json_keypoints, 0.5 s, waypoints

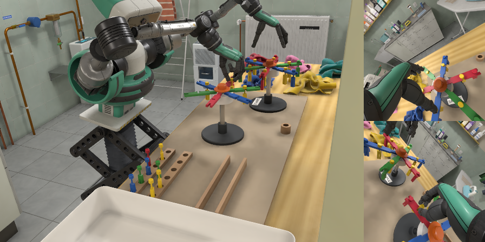R 486 28 207, 1 3 -100, 92 39 3, 7, tips 15 33 125, 24 55 126, 7 57 126, -9 40 65, -21 39 59. L 562 274 266, 0 -1 -100, -98 -18 0, 96, tips 15 12 123, 21 -106 124, 4 -106 125, -13 -107 122, -28 -104 102. Base. Camera 851 -1135 640, -40 80 -44, 91 42 -7
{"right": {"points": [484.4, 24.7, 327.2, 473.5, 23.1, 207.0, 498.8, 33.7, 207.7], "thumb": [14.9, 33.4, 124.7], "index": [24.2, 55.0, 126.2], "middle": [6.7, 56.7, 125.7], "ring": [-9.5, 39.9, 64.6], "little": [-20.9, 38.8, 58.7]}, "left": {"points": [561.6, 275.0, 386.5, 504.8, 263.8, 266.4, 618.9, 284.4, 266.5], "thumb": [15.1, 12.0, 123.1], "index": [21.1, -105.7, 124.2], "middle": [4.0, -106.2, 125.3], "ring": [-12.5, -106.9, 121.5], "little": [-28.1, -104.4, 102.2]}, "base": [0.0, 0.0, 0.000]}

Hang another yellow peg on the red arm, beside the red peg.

{"right": {"points": [474.3, 24.3, 321.5, 466.5, 23.8, 201.4, 484.9, 31.6, 201.8], "thumb": [15.2, 37.1, 123.5], "index": [23.3, 53.4, 124.9], "middle": [6.3, 55.0, 124.6], "ring": [-9.5, 40.0, 64.5], "little": [-20.6, 38.7, 58.7]}, "left": {"points": [562.5, 275.4, 386.7, 505.7, 264.3, 266.7, 619.8, 284.9, 266.8]}, "base": [0.2, 0.0, 0.000]}
